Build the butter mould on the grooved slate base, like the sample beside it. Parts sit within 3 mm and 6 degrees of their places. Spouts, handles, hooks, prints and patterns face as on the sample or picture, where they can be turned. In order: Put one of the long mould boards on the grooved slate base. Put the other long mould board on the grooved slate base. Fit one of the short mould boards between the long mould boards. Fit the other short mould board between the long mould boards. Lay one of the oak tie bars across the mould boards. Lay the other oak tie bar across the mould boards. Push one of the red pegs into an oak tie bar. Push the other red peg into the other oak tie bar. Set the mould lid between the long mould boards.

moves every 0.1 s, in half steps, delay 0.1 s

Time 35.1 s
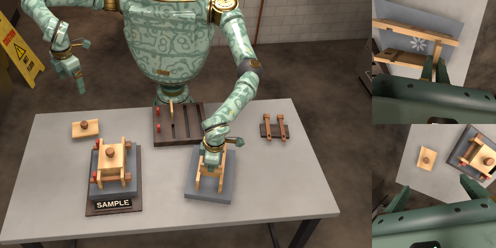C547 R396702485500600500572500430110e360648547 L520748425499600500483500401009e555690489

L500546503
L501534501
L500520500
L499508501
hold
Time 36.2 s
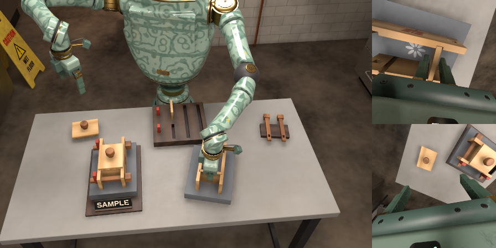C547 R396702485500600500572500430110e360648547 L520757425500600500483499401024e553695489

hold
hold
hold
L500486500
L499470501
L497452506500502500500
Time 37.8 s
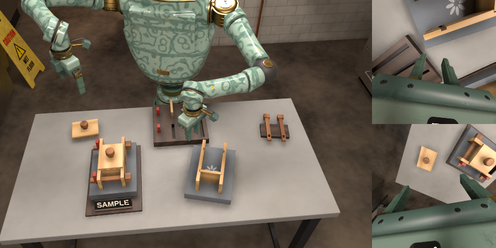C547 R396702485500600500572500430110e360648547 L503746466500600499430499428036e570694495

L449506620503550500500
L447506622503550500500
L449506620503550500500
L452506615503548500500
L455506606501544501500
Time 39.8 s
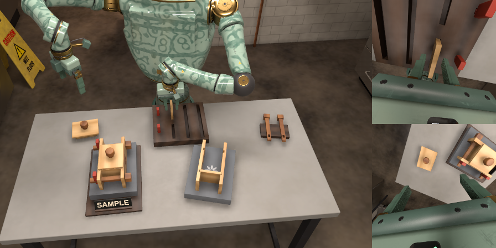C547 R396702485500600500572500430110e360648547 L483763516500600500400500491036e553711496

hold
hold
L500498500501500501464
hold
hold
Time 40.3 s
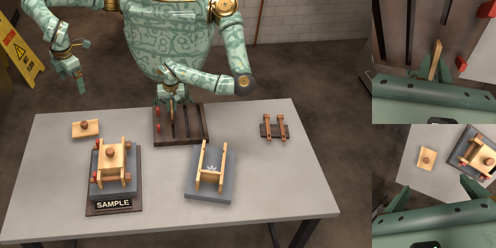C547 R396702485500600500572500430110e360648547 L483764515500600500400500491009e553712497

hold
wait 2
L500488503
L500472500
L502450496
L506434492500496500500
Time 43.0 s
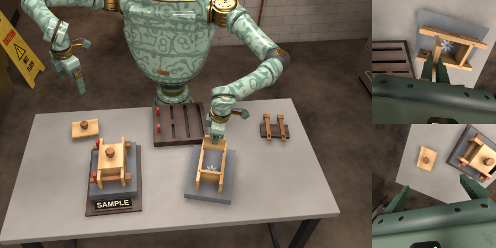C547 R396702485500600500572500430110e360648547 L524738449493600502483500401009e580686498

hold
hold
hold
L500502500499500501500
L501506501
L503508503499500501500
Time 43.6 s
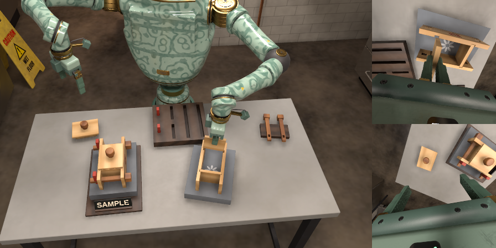C547 R396702485500600500572500430110e360648547 L524739449493600501483500402009e581686499

L503508503
L503508503
L501506501
L501506501
L501508501
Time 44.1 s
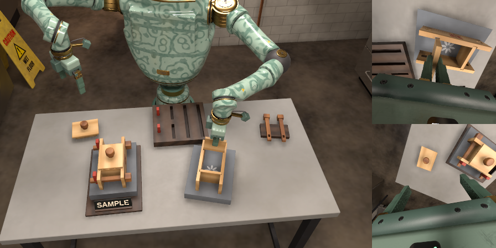C547 R396702485500600500572500430110e360648547 L525741449492600501483499402009e581688499

L501508501
L500504500
hold
hold
L499508501499500496500
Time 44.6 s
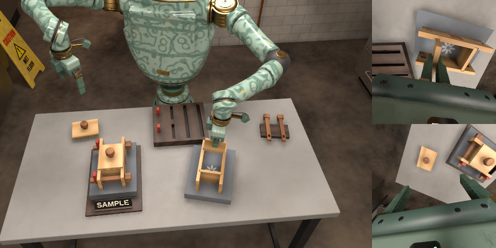C547 R396702485500600500572500430110e360648547 L525743449492600501483499402009e581688500

L497518503499498490500
L497530503499500490500
L496538501499500493500
L499544501
L501546501499500499500
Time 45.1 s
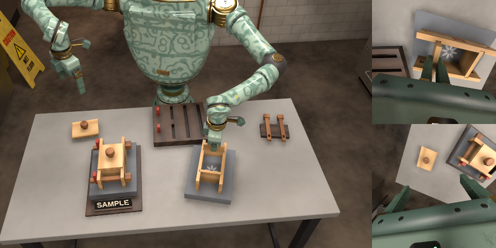C547 R396702485500600500572500430110e360648547 L524750449499600500483500401009e579691498

L501534501
L500520500
L500508500
hold
hold
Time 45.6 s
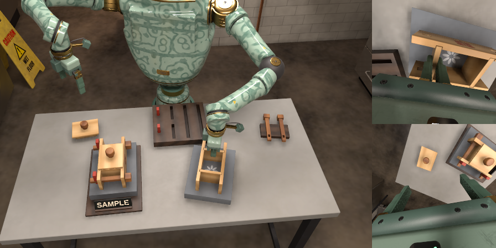C547 R396702485500600500572500430110e360648547 L524757449499600499483499401009e577695499

L501500501500500500515
hold
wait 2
L499498501
hold
hold
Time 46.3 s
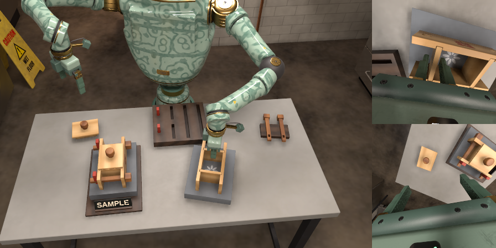C547 R396702485500600500572500430110e360648547 L524757449499600499483499401024e578695499

hold
L500486500
L501472501
L504454504500498500500
L508444509500494503522
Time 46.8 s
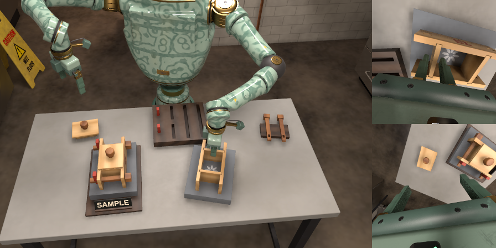C547 R396702485500600500572500430110e360648547 L525753450499600499483499401024e578693499

L521458525500482506500
L536482541501470510500
L554502559501458516500
L567512574498446518500
L576516580497440520500
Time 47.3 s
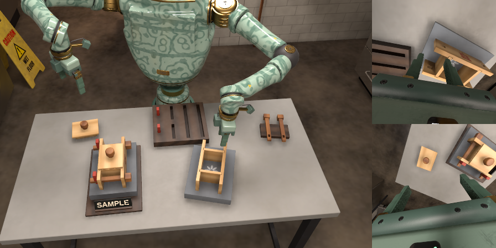C547 R396702485500600500572500430110e360648547 L534747460490599497511499401046e591688507

L579516583495438521500
L579516583494438520500
L580516581490438518500
L581516580488438517500
L583514578487438515500
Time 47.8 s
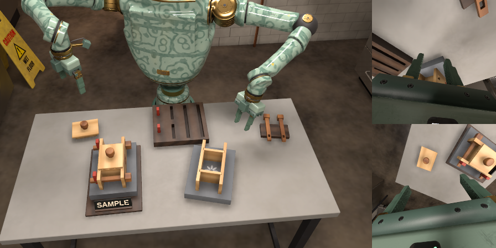C547 R396702485500600500572500430110e360648547 L556752482478596480565499424046e613675539

L584514577484438512500e509428608
L583512578483438511500e500448610
L582510577481442509500e493474617
L577512570481446507500
L562518557484456504500
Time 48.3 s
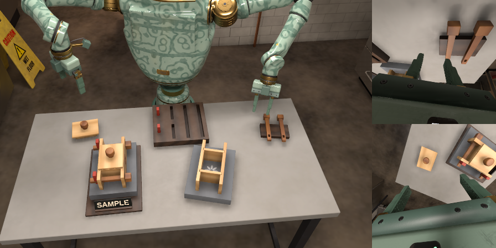C547 R396702485500600500572500430110e360648547 L579755503487588454596500473046e615658570

L543524542490470501500
L522528523497484500500
L508526509500494500500
L504516502
hold
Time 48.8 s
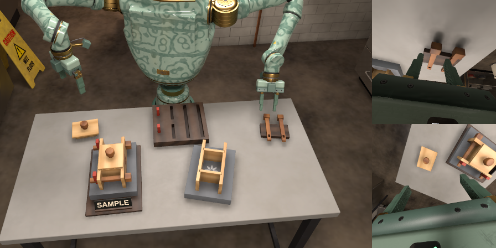C547 R396702485500600500572500430110e360648548 L587762510496585447600501492046e612666588

L499500501
hold
L500502500
L501508499
L500516497500498500500
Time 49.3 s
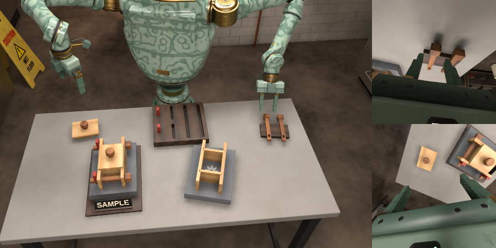C547 R396702485500600500572500430110e360648547 L587763511496585447600500492046e612666588

L500528497
L500538500
L500532500
L499522501
hold
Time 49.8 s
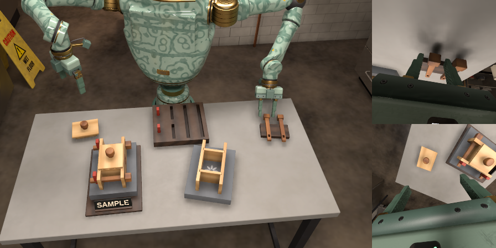C547 R396702485500600500572500430110e360648547 L587771510496585447600500493046e613674586

L500502500
L500500500
L500500500500500500460
L500500500500500500460
L500498500500500500466
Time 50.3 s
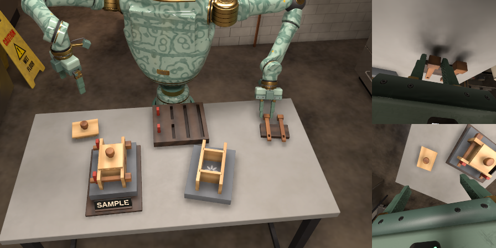C547 R396702485500600500572500430110e360648547 L587772510496585447600500493025e613675586

hold
hold
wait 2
Le506484480
Le509476466
Le509474466
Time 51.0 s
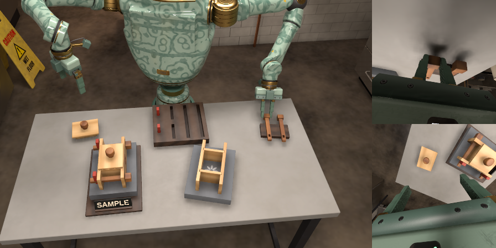C547 R396702485500600500572500430110e360648547 L587771510496585447600500493025e613673584

Le507478463
Le507476463
Le505480465
Le504482466
L500500500499500499500e504480463
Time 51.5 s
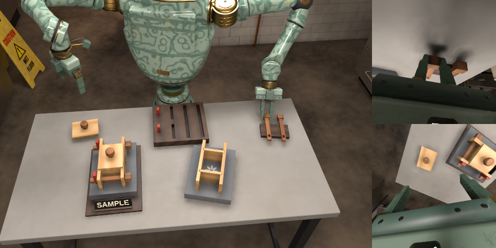C547 R396702485500600500572500430110e360648547 L587771510496585447600500493025e615667574

Le502482465
Le501484463
L500498500e499484465
Le498488466
Le498486466
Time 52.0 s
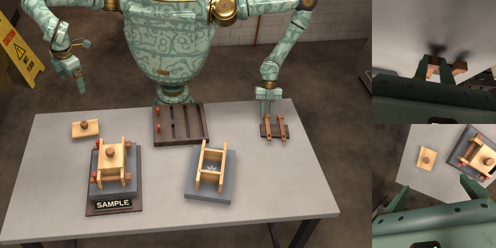C547 R396702485500600500572500430110e360648547 L587772510497585447600500493025e616662564

Le497488465
Le497488467
Le495490466
L499492499
L499480499
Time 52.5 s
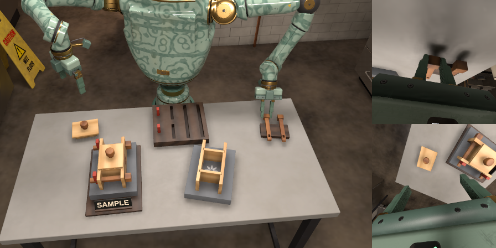C547 R396702485500600500572500430110e360648547 L587771510497585447600500493025e615659555

L496470487499510501500
L492466469500524500500
L489468447500538500500
L483478427500554500500
L480484415500564500500
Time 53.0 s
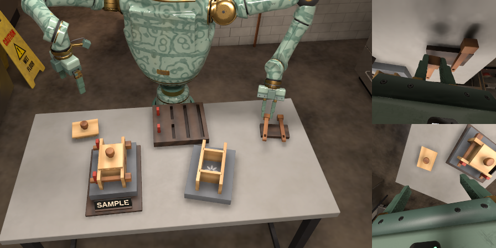C547 R396702485500600500572500430110e360648547 L585764501485585449596500471025e613652555

L480486412500566500500
L481484410500566500500
L478484410500566500500e501548460
L478484413501566501500
L481484413500566500500
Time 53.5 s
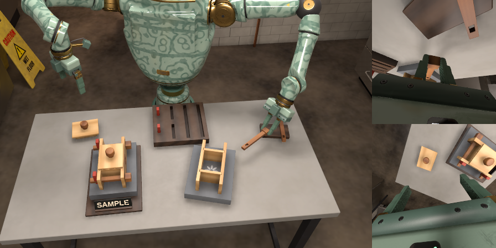C547 R396702485500600500572500430110e360648547 L579760477458585469559500419025e612658543

L486484419499564499500
L492488422499560499500
L493490426501556499500
L488488429501552499500
L485490440501546499500
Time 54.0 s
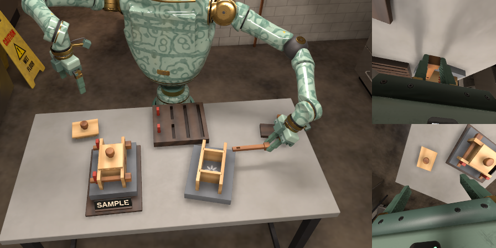C547 R397702485500600500572500430110e360648547 L576757455447585497504500400025e606694531

L490504460501532499500
L495514477499518499500
L499516493
L499512501
L496506501
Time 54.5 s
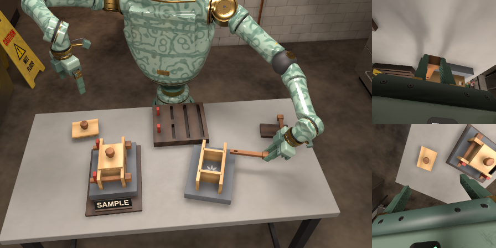C547 R396702485500600500572500430110e360648547 L574759447448585508484500401025e593699513

hold
hold
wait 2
L496500501500502500500
L493500501
L492500500501502501500
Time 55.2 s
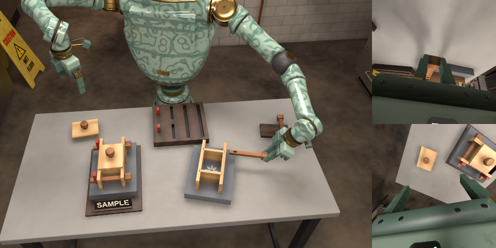C547 R396702485500600500572500430110e360648547 L573760447448585509483500401025e593700513

L492498500501502501500
L490498501
L491498503
L491498503
L491500503
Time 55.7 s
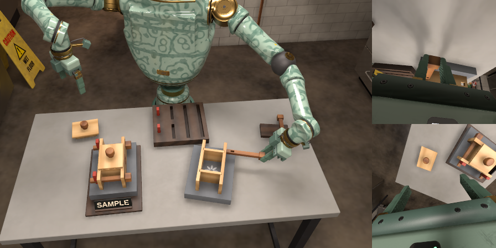C547 R396702485500600500572500430110e360648547 L571760447448585510482500402025e592700513

L491500503
L491498503
L494498503
hold
hold
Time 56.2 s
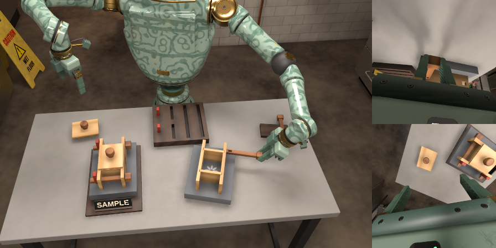C547 R396702485500600500572500430110e360648547 L569760448448585510482500402025e593700514

L487500501
L473500504
L456498509
L443498513499500501500
L439498511
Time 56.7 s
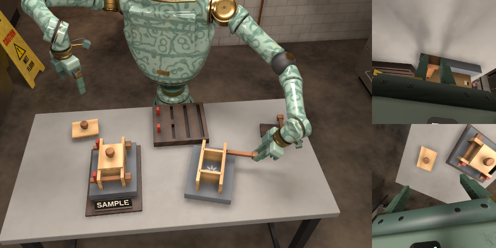C547 R396702485500600500572500430110e360648547 L563760449448585510482500402025e593701515

L443500510
L459500506
L474498505
L484498504
L489500503
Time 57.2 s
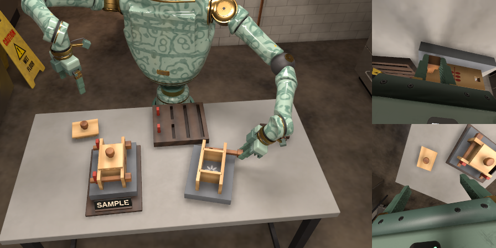C547 R396702485500600500572500430110e360648547 L550760451448585509482500402025e593704517

L493500501
hold
hold
hold
L491498503
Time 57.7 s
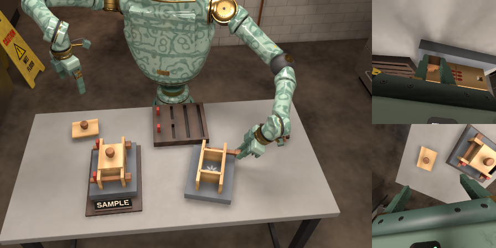C547 R396702485500600500572500430110e360648547 L548760451448585510482500402025e593704516

L483498505
L473498506
L467498506
L472498505
L482498504
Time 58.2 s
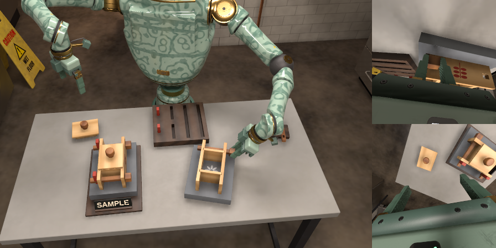C547 R396702485500600500572500430110e360648547 L542760452448585510482500402025e592705516

L489498503
L491498503
hold
hold
L499498501500500500515
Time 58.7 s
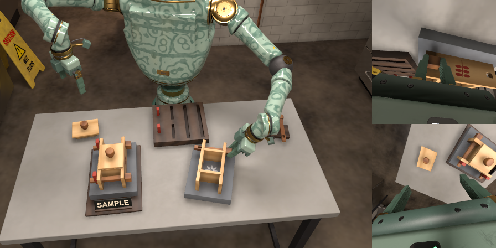C547 R396702485500600500572500430110e360648547 L540760453448585509482500402025e592706516

hold
hold
L501500501
hold
hold
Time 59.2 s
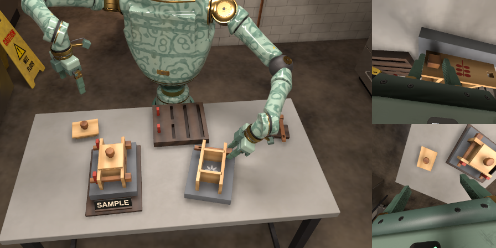C547 R396702485500600500572500430110e360648547 L540760453448585509482500402040e592706516

hold
L500486500
L501470501500498500500
L510460510500492500500
L521460522500484500506
L541476538499468501500
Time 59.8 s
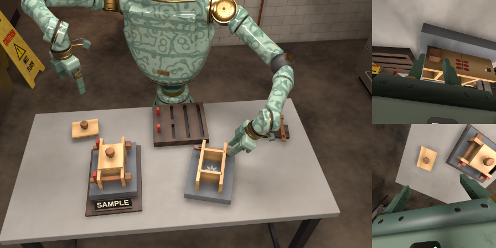C547 R396702485500600500572500430110e360648547 L541755454448585508485500401040e594704518

L557494554499452501500
L565502562500448500500e575408594
L565502562501448501500e560352569
L562504562500446503500e529312533
L566506564500444503500e502322520
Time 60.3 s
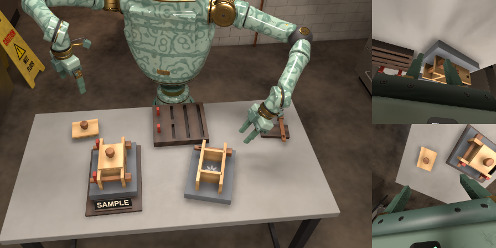C547 R397702485500600500572500430110e360648547 L556752468449585486526500403046e612682538

L579506566500440500500e491370528
L589504573500434500500
L591506579500432500500
L593508580500432500500
L590508580501434499500
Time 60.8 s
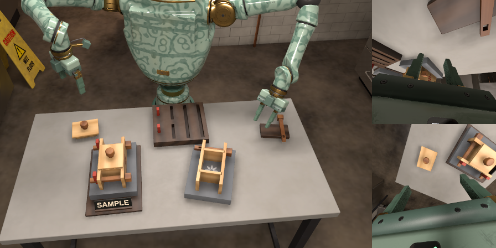C547 R396702485500600500572500430110e360648547 L577754487465584459576500435046e611649548

L584508580501436499500
L579510574501442499500e497490558
L562514560500454500500e499498540
L543520542500468500500e502508520
L523526522501484499500e507518504
